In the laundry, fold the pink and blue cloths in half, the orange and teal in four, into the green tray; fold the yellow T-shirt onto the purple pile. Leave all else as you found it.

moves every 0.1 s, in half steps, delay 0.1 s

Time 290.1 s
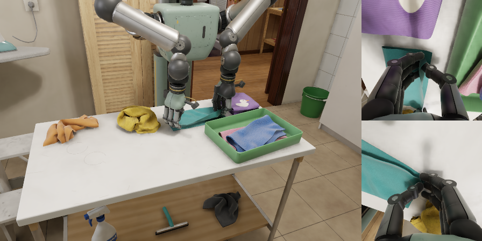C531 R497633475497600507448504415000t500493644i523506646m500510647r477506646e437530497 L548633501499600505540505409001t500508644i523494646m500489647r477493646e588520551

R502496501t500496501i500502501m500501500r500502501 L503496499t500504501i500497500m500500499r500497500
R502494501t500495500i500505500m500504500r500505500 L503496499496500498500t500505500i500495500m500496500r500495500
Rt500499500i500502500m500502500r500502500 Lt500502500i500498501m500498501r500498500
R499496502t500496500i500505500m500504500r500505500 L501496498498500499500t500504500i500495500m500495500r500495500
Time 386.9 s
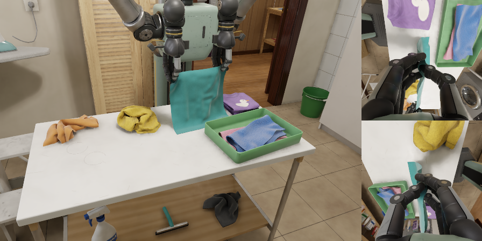C531 R494588487502600496460505591000t500498644i523495644m500512650r477495644e426503519 L543587508503600495540494409000t500503642i523500644m500488648r477500644e590499569

R486522535509500505500 L486522535504500502500e507504499
R486522535509500505500 L485520537505500503500
R487522536510500503500e495506497 L487522536
R488522535510500503500 L488524535504500502500
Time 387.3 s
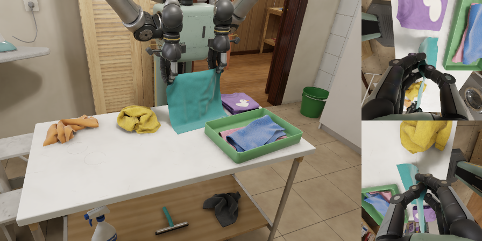C531 R491594494499600503460497592000t500498644i523495644m500512650r477495644e424505518 L540592516501600498540497408000t500503642i523500644m500488648r477500644e592501569

R488522535509500505500 L486524534505500503500
R487524534509500505500 L486526535505500503500
R486526534509500505500 L486526534505500503500
R486526534510500503500 L487526532505500503500
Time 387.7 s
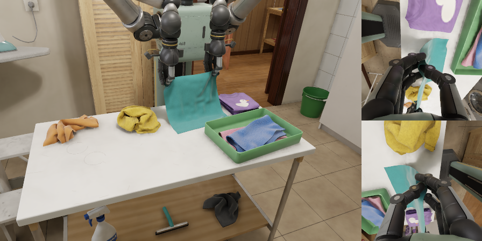C531 R488599501496599509460490591000t500498644i523495644m500512650r477495644e422507517 L537598523500600501540501408000t500503642i523500644m500488648r477500644e595503567

R487526532510500503500 L489528533506500501500
R488528530511500506500 L489528533506500501500
R488530530511500506500 L487528532505500503500
R490528531509500505500 L488530530505500503500
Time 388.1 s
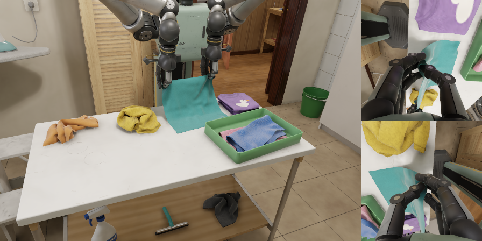C531 R485606508493598517460481590000t500498644i523495644m500512650r477495644e422510514 L534605530498600505540506409000t500503642i523500644m500488648r477500644e596507565

R491522525507500504500 L492524523504500502500
R495516518506500501500 L494516520504500502500
R497508510
R500500504 L500500504
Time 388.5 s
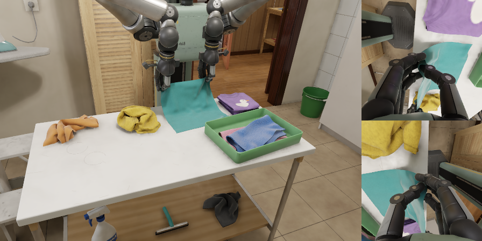C531 R483611512491597522461476589000t500498644i523495644m500512650r477495644e422513512 L532610534497600509540509409000t500503642i523500644m500488648r477500644e597510562

hold
hold
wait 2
R507498495497500501500 L505500498
R514500487 L513502493
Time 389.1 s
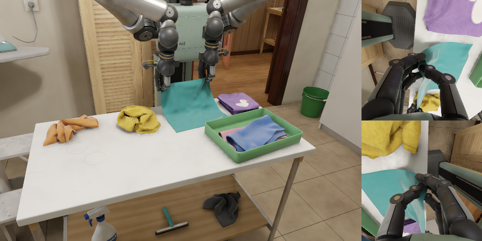C531 R483611512491597522461476589000t500498644i523495644m500512650r477495644e422513512 L532609534497600509540509409000t500503642i523500644m500488648r477500644e597510562

R521500477496500498500 L521504486e507500504
R525502470495500497500 L524506481502500501500e508502502
R526502469495500497500 L523506478e505506498
R524502468493500496500 L523508478502500501500e505508496
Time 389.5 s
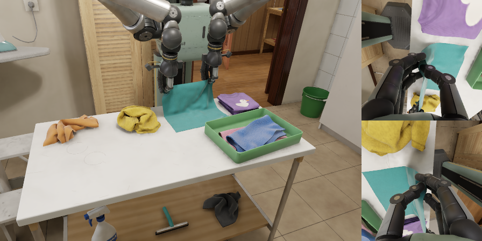C531 R487611507492598520461478589000t500498644i523495644m500512650r477495644e426512510 L535610531496600509540510409000t500503642i523500644m500488648r477500644e598511562

R522504468 L520510475502500501500
R520508467496500500500 L519512474504500502500
R518512467e523518478 L518516471505500503500
R517516468498500499500e519530474 L518518467505500503500
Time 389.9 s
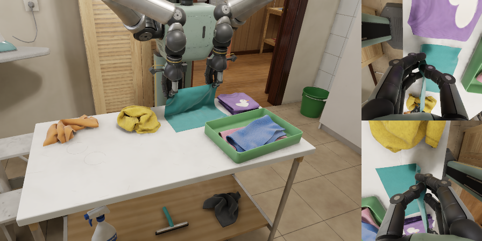C531 R492613499493598516460482590000t500498644i523495644m500512650r477495644e431513508 L540613525495599512540512409000t500503642i523500644m500488648r477500644e599513561

R515520467e521526477 L516520466507500504500
R515522467 L515522467507500504500
R514524469 L516522466505500503500
R514524469 L517522468505500503500
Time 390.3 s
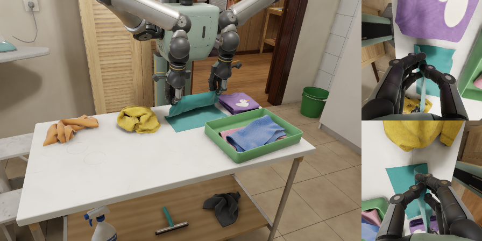C531 R495617491493598516460482590000t500498644i523495644m500512650r477495644e435518503 L543618517493598517540519410000t500503642i523500644m500488648r477500644e597517557

R515524472 L516524470505500503500
R515524472 L516526470505500503500
R514526474e526526482 L513528471505500503500
R513528475500500500500e523536478 L511528474504500502500
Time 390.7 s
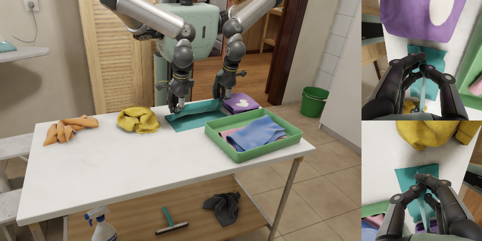C531 R499623484493598516460482590000t500498644i523495644m500512650r477495644e441521500 L547623510491597522539524411000t500503642i523500644m500488648r477500644e594522553

R511530476502500501500 L511532479502500501500
R510532481504500502500 L510532481
R509528487 L509528487
R506520492502500501500 L506520492
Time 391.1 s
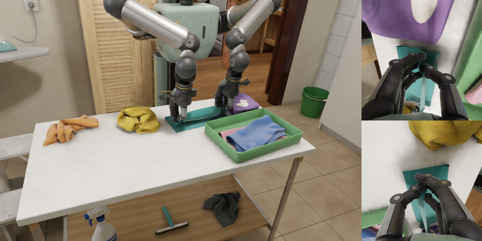C531 R501630479492598518461480590000t500498644i523495644m500512650r477495644e446527496 L549630504490596525539527412000t500503642i523500644m500488648r477500644e591527549

L504510497
R500500500
hold
hold
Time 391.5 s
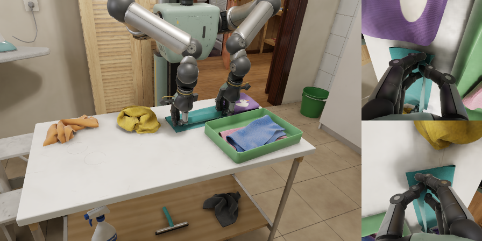C531 R502633477492598519461479590000t500498644i523495644m500512650r477495644e448529495 L550633502490596524539526412000t500503642i523500644m500488648r477500644e590529547

R501498503
hold
Rt500510495 Lt500493497
Rt500505497i500504501m500487495r500504501 Lt500497498i500498501m500509496r500498501
R502498501t500496500i500511503m500494496r500511502 L502498501t500504501i500493502m500504497r500493502
Rt500490501i500515503m500499496r500515502 Lt500509502i500489502m500500498r500489502
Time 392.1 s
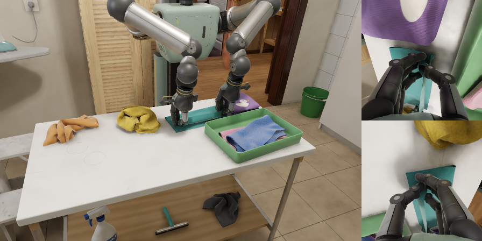C531 R502633477492598519461479590000t500498644i523497644m500512650r477497644e448529496 L550633502490596524539526412000t500504642i523499644m500488648r477499644e590529547

Rt500489501r500513502 Lt500510503i500491502r500491503
Rt500489501 Lt500509502r500494501
Rt500495501 Lt500505501
Ri500502500 Lt500501500r500499500
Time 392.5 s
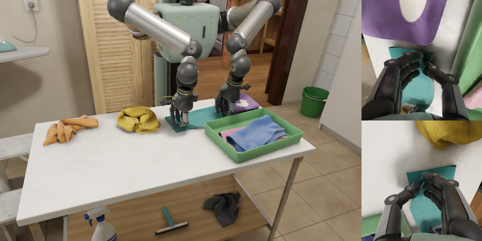C531 R502633477492598519461479590007t500487645i523510647m500511646r477511647e449529495 L550633502490596524539526412007t500513645i523489646m500489646r477489646e590529547

Rt500499500i500503500m500502501r500502500 Lt500501500i500498500m500498500r500498500
Rt500498500i500503500m500503501r500503500 Lt500502500i500497500r500497500
R502496501t500499500i500502500m500502501r500502500 L502498501r500498500
R503496499t500497500i500504500m500504500r500504500 L503496499t500504500i500496500m500496500r500496500
R504498497t500499500i500501500m500501500r500501500 L503496499t500502500i500498500m500498500r500498500
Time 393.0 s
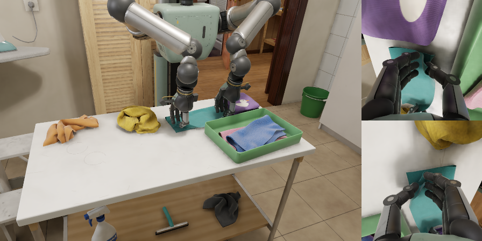C531 R502633477492598519461479590011t500485645i523513647m500513647r477513647e449529495 L550633502490596524539526412011t500515645i523487647m500487646r477486646e590529547

R502498496t500496500i500504500m500504500r500504500 L501496498t500504500i500495500m500495500r500496500
R502496496t500499500i500501500m500501500r500501500 L502498496t500502500i500498500m500498500r500499500
R502496496t500496500i500504500m500504500r500504500 L504496497t500505500i500495500m500495500r500496500
R505496496t500499500i500501500m500501500r500501500 L504496497498500499500t500502500i500499500m500499500r500498500
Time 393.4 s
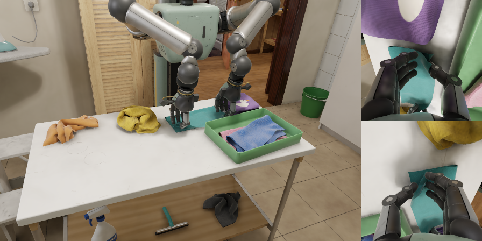C531 R502633476492598519461479590016t500482645i523516647m500516647r477516647e450529495 L550633501490596524539526412018t500518645i523483647m500483646r477483646e589529547

R506492494t500496500i500504500m500504500r500504500 L506490494495500497500t500504500i500496500m500496500r500496500
R506486489t500499500i500501500m500501500r500501500 L505484491488500496500t500502500i500499500m500499500r500498500
R506480485t500496500i500504500m500504500r500504500 L505478491487500495500t500503500i500497500m500497500r500497500
R506474485t500499500i500501500m500501500r500501500 L506474492487502495500i500499500
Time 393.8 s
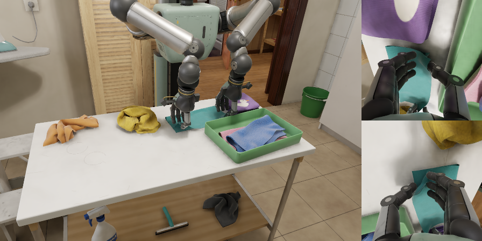C531 R503631473492598519461479590022t500480645i523519647m500519647r477519647e451529496 L551631499491598520539522411024t500522645i523480647m500480646r477480646e590528548

R502470488496500498500t500496500i500504500m500504500r500504500 L505470496488506496500t500502500i500497500m500497500r500497500
R498468490492500498500t500499500i500501500m500501500r500501500 L500468500490512497500i500498500r500499500
R489464492490500497500t500496500i500504500m500504500r500504500 L494466506490518497500t500503500i500497500m500498500r500498500
R480456491489500494500t500499500i500501500m500501500r500501500 L491462509490520497500t500502500i500499500
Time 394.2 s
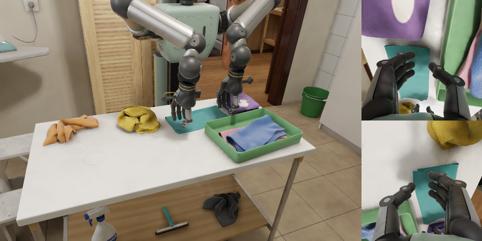C531 R504625470493598517460482590027t500477645i523522647m500522647r477522647e451526497 L552625497495599512535513407029t500524645i523478647m500477646r477477646e591522551

R469450490488500493500t500496500i500504500m500504500r500504500 L486460513492520498500t500503500i500497500m500497500r500497500e489464517
R461446488487500495500t500499500i500501500m500500499r500501500 L483458516492522498500t500501500i500499500m500499500r500498500
R454442489488500496500t500496500i500503500m500503500r500503500 L479454518492522498500t500503500i500497500m500497500r500497500
R452438488488500496500t500499500i500501500m500501500r500500499 L478452520492520498500t500501500i500499500m500499500r500499500
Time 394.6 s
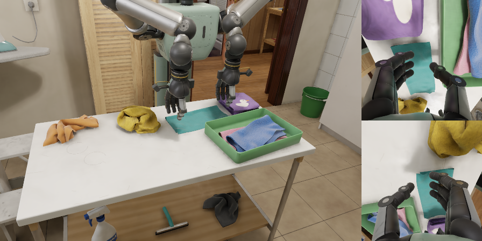C531 R497615467497600507460492591032t500474645i523525647m500524647r477525647e440520501 L549617499498600506520506402034t500526645i523475647m500475646r477475647e589514555

R459446492490500497500t500496500i500503500m500504500r500503500 L481460519494516499500t500503500i500497500m500497500r500497500
R469460495494500499500e473482522 L487470516496512500500r500498500
R483478498496500498500 L494484511
L500494504500502500500
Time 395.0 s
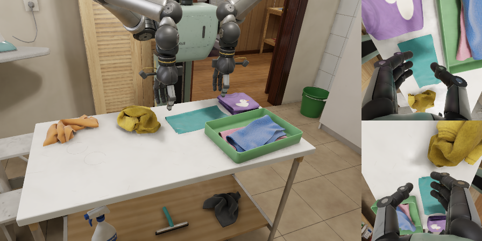C531 R488604465500600500460500592038t500472645i523527647m500527647r477527647e429516506 L545608503500600501507501400038t500529645i523473647m500473647r477473647e589508560

hold
L501500503
L500500504500502500500t500501500i500499500m500499500r500499500
L496498503498506499500
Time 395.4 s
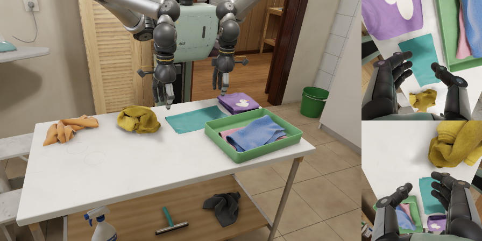C531 R487603464501600500460500591040t500470645i523528647m500528647r477528647e428515507 L544608503500600501507501400040t500529645i523472647m500472647r477472647e588508560

L493498501498514499500t500501500r500499500
L488502498500522500500t500503500i500498500m500498500r500498500
L486504497500528500500t500501500i500499500m500499500r500499500
L484506496499530502500t500504500i500496500m500496500r500496500
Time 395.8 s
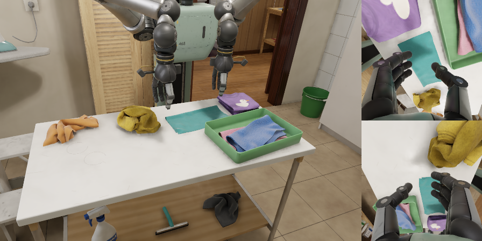C531 R487603464501600500460500592040t500470645i523528647m500528647r477528647e428515507 L543608502500600500496500400042t500530645i523471647m500471647r477471647e586507560

L484506496499530502500t500501500i500499500m500499500r500499500
L484510496500532500500t500504500i500496500m500496500r500496500
L481512497500530500500t500501500i500499500m500499500r500499500
L481514497500530500500t500505500i500496500m500496500r500496500
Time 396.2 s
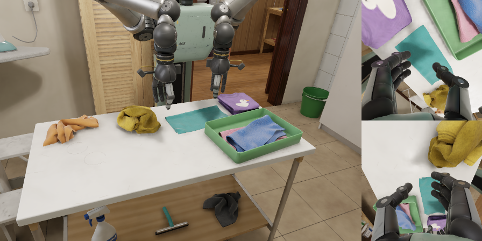C531 R487603464501600500460500592040t500470645i523528647m500528647r477528647e428515507 L539610501500600501472501404047t500533645i523469647m500469647r477469647e582507558

L482516495497532501500t500501500i500499500m500499500r500499500
L482518495497532501500t500504500i500496500m500496500r500496500
L483518498500530500500t500501500i500499500m500499500r500499500
L481520497500530500500t500505500i500496500m500496500r500496500
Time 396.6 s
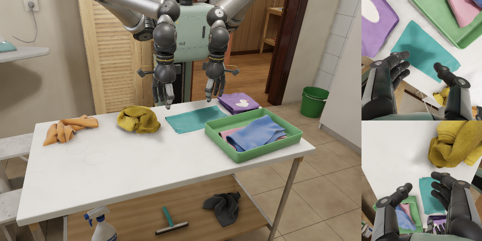C531 R487603464501600500460500592040t500470645i523528647m500528647r477528647e428515507 L535614499500600500450500413052t500535645i523466647m500466647r477466647e578509556

L481524497500530500500t500502500i500499500m500499500r500499500
L481524497497530501500t500505500i500496500m500496500r500496500
L481524497497532501500t500501500i500499500m500499500r500499500
L483526498500530500500t500504500i500496500m500495500r500495500
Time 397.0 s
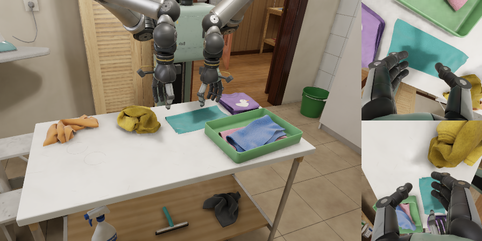C531 R487603464501600500460500592040t500470645i523528647m500528647r477528647e428515507 L530619498500600500432500427058t500539645i523463647m500463647r477463647e573511553

L481530497500528500500t500501500i500498500m500498500r500498500e485530478
L480540494499528502500t500505500i500495500m500495500r500495500e495546470
L482548495499526502500t500502500i500499500m500499500r500499500e493548471
L488544498498520499500t500505500i500496500m500496500r500496500e493542476
